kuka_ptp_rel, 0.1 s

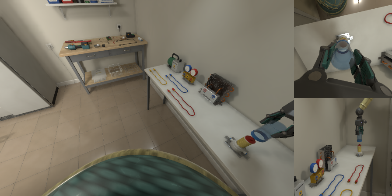R joints 168 5 -32 131 3 -36 -136, 465 -471 1106, 1 -1 -100, 98 19 1, 53. Torso joints 657. Camera 128 20 1506, 67 17 -72, 25 -97 0

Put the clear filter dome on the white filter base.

PTP_REL {A1 -0.84, A2 0.95, A3 0.37, A4 0.40, A5 0.00, A6 1.60, A7 0.13}
GRIP(47.7)
